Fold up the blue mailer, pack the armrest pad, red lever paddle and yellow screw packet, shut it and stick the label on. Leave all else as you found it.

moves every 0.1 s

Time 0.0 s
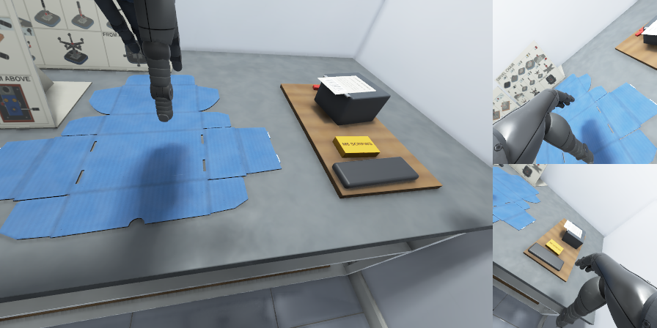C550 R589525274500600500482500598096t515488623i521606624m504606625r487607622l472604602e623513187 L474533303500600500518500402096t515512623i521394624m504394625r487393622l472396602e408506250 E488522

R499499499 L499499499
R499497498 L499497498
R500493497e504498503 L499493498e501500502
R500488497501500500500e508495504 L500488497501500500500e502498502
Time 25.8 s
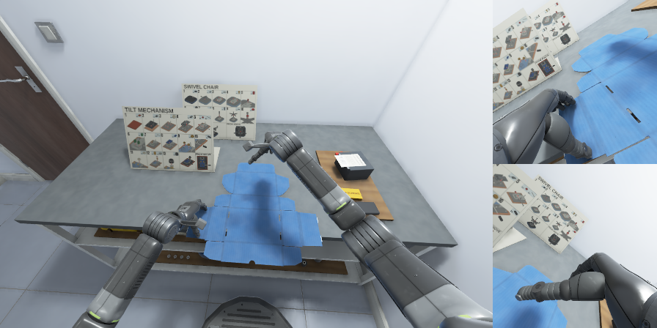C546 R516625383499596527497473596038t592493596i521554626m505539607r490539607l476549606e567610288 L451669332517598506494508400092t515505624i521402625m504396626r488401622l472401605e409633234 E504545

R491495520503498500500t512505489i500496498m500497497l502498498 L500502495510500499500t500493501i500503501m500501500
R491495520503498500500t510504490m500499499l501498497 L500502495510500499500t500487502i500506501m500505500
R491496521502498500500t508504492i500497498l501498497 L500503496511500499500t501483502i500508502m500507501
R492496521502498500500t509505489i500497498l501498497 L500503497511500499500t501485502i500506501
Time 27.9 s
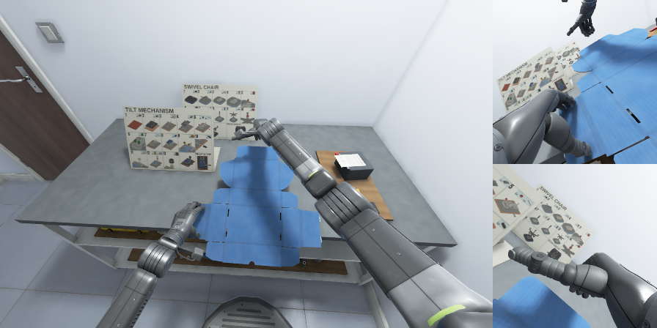C546 R507630410496594534490466593009t620512555i520535607m506538605r490538606l474547602e549594301 L451667330520589542494544410085t514502625i521403626m504401625r488401622l472401605e413632215 E504545

R502533509l506499498e487488505
R501528502l506499498e492495502
R501523497l506498498e498502500
R501517492l506498499e508507498
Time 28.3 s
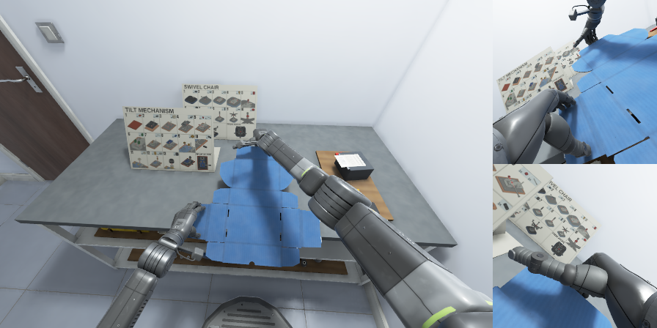C546 R507642411496594534490466593009t620512555i520535607m506538605r490538606l474547602e546591302 L451667330520589542494544410085t514502625i521403626m504400625r488401622l472401605e413632215 E504545

R500510487l506498499e520511496
R499504484l506499499e523511495
R500502486l506499498e519509495
R500500492l506499498
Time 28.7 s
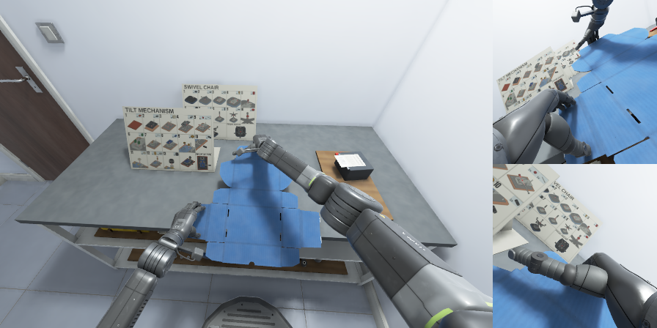C546 R507645405496594535490465593009t620512555i520535608m506538605r490538606l474547602e554595301 L451667330520589542494544410085t514502625i521403626m504400625r488401622l472401605e413632215 E504545

Rl506499499 Lt501501500
Ri499499499l506498499 L500506501
Rl506498499
Rl506498498
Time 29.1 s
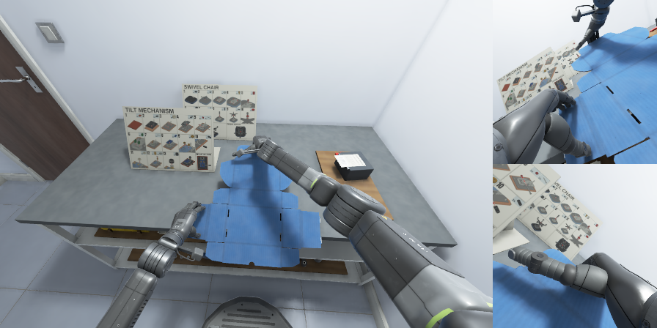C546 R507645404496594534490466593009t620512555i519535607m506538605r490538606l474547603e555596300 L451667330520588542494544410086t514502625i521403626m504401625r488401622l472401605e413632215 E504545

Rl506499498
Rl506499498
Ri501500500l506499499
Rl506499499
R500500501i501501501l506498499
Rl506498498
R500500501l506498498
Rl506499498
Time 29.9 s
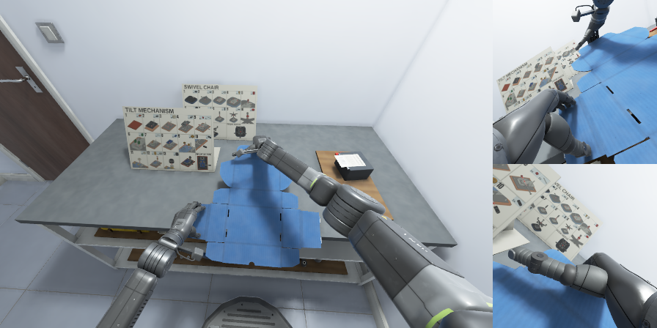C546 R507645404496594534490466593009t620512555i520536608m506538605r490538606l474546602e554596300 L451667330520589542494544410085t514502625i521403626m504401625r488401622l472401605e413632215 E504545

R500499499l506499499 L500507501498500500500
R500498498l506499499 L500507502495500500500
R501496496499500500500i499499499l506499499 L501508503492500501500
R501494495i499498498l506498498 L501508504489500501500t500501500
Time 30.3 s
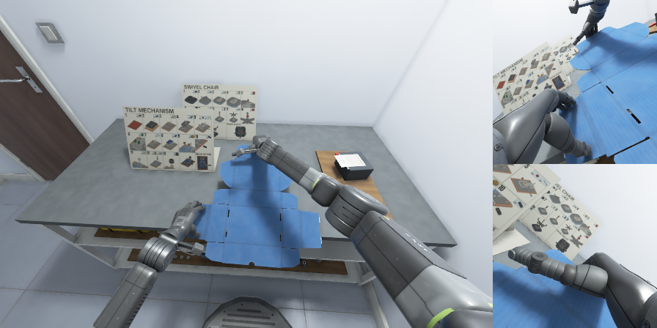C546 R507644403496594534490466594009t620512555i520536608m506538605r490538606l474547602e556596300 L451667331520592534494536407085t514502625i521403626m504400625r488401622l472401605e412632218 E504545

R500494494499500500500i499497498l506498498 L501509504487499501500
R499494494499500500500i499497498l506498499 L500509504486499501500t501500500
R499493493499500500500l506499499 L500510503486500501500t501499500
R500493493499500500500i500499499l506499499 L500510503487500501500t501498500m499500500
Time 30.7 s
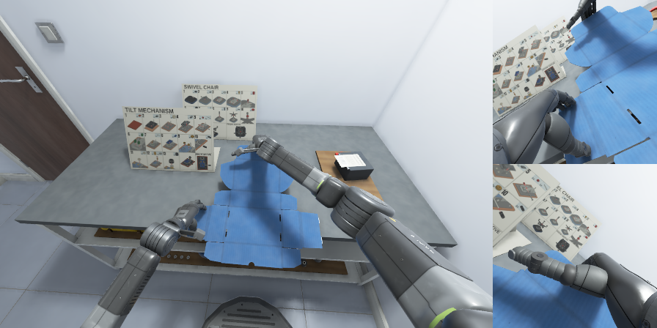C546 R506642400496594532490467594008t620512555i519534606m506538605r490538606l474547603e559597299 L451668332518597519494520402085t514502625i521403626m505400625r488401622l472401605e409633227 E504545

R499492493498500500500i501501501l506499498 L500510503487500501500i500501500e495500524
R499490491i501503502l506499498 L500510502487500501500t501499501
R496483483498501499500i501504503l506498498 L500509501489500501500t501500500i500500499m499499501
R493476472496503499500i500504502l506498499 L500509500492500500500
